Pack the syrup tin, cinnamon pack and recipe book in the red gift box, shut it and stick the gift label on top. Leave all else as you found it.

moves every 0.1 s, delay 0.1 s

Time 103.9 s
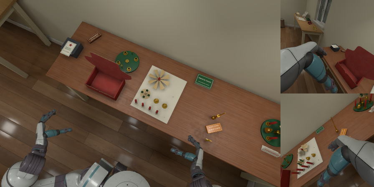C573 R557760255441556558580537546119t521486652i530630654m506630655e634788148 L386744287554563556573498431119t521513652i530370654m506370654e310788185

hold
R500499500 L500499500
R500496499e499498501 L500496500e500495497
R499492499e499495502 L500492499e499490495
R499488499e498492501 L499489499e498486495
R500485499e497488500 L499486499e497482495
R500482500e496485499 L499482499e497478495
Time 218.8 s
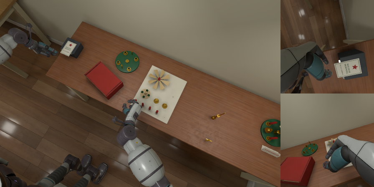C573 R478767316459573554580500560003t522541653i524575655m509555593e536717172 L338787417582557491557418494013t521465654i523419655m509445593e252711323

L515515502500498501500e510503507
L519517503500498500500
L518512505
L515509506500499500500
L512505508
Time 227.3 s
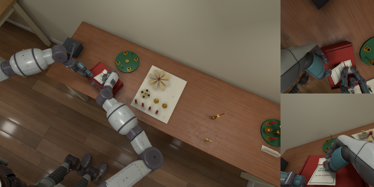C573 R439789375455570555577499563001t524543653i525575655m509554591e510750235 L409785373578547458544412482008t522462653i523421655m509446592e279721336

R491507492499500500500m500500496
R489507489m500500496 Li500498500m499499502
R488507488t498500500i500497499m500500496
R488507488m500500496e499503498 Li500497500
R488506489t498498501m500500496 Li499496501m500498502
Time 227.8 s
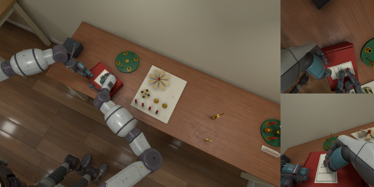C573 R434790370455570556577499563000t524550650i525571653m509554584e509752233 L408786373578548459545412482006t522462653i524424654m508447592e279721336

R489506490i499500500m500501497
R488506489t498496501 Li499496501
R488506488m500501500 Lm499498502
R488506489t498496502i500501501m500500501 Li499496500
R492506493i500502501m500500503 L500504501
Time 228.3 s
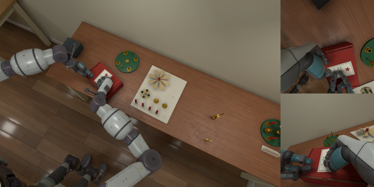C573 R429790364455570556577499563000t524548651i525570653m509555581e508754232 L408786374578548459545412482007t522462653i523423655m509446592e279720336

Rt498496501
Rm500499503 Li499496501m500498502
Rt497495501i499501500m500499503
R499504500m500500503 L500503502t500503500i499493501
R501495499t498492502i499505501m500500503e505493502 L498493503t500506500i499490500
R503484497t498485502i498512501m500500503e509488502 L495481505t500509500i498485500
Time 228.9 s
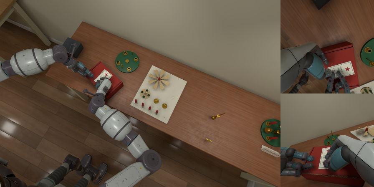C573 R427790363455570555577499564000t524546652i524573654m509554587e508755231 L408786374577548459545412482010t521463653i523421655m508445594e279720336

R509475493t499482501i498516500m500500503e513485496 L488472510t500510500i498483499m500500499
R515474486t499486500i498513500m500500503e516484489 L480471514i499494500m500501499
R525478477m500500503e522482477 L470474520i500501500
R533483472m500500503e526481466 L462478525500500500500i500505500m500501499
R538486469e528479459 L459480528
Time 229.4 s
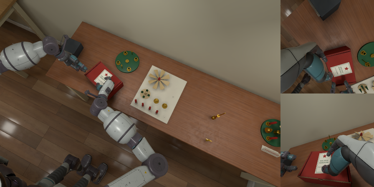C573 R436778356455571555577500563026t521526653i522590655m509554591e515748227 L398772381578547459544412482028t521474653i522407655m508445594e274715336

R538486468e527477457 L461482527i500502500
R538486468e525475456 L469486520
R538485469e523473455 L479490515
R536487470e519474456 L489495507
R533488473e516475460 L497499503
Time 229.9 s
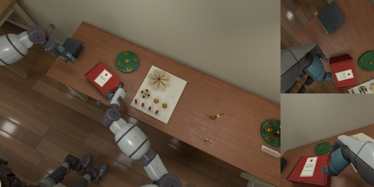C573 R455770339455571555577500563026t521526653i522591655m509554593e529736204 L382764392578547459544412482027t521474653i522409655m508446593e266709333

R526490479
R519494485
R510497492
hold
hold
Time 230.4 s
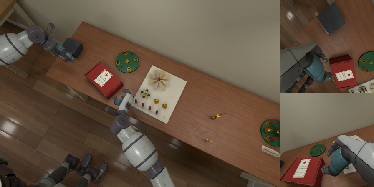C573 R465766331455570555577500564027t521526653i522591655m509554593e534727189 L382764392578547459544412482027t521474653i522409655m508446593e266709333

hold
hold
hold
hold
hold
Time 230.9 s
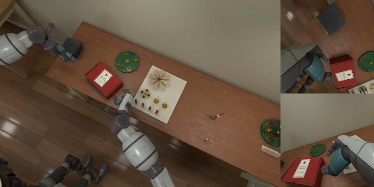C573 R465766331455571555577500564027t521526653i522591655m509554593e534727189 L382764392578547459544412482027t521474653i522409655m508446593e266709333

hold
hold
hold
hold
hold
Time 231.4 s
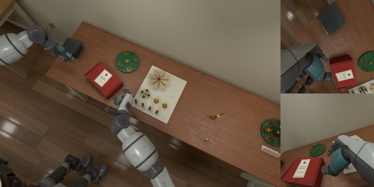C573 R465766331455571555577500563027t521526653i522591655m509554593e534727189 L382764392578547459544412482027t521474653i522409655m508446593e266709333

done
